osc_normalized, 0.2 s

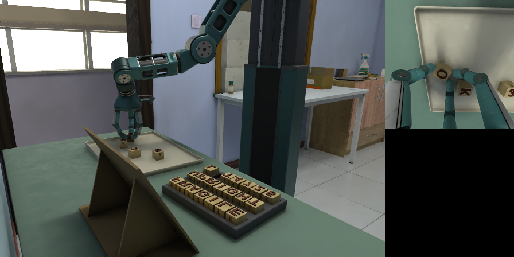R 415 -259 34, 0 0 -100, 66 75 0, 34, tips 0 -43 153, 14 8 153, -14 8 153. Base. Camera 960 600 332, -69 -68 -27, -70 71 1

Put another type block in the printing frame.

[0.000, 0.000, 0.000, 0.000, 0.000, 0.000, 0.54, 0.000, 0.000, 0.000, 0.000, 0.000, 0.000, 0.000, 0.000, 0.000, 0.000, 0.000, 0.000]
